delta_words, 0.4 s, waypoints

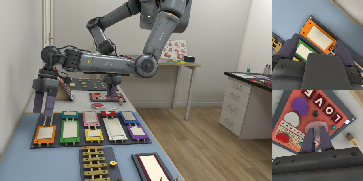R -107 427 1357, 0 100 0, 91 0 -42, 19. L -314 349 830, -5 95 -32, -65 21 73, 94. Base. Camera 1276, 3 27 96, 100 -10 0

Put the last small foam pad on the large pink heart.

R right 1 down 3 tipaway 0 open 20 L right 0 B500500500
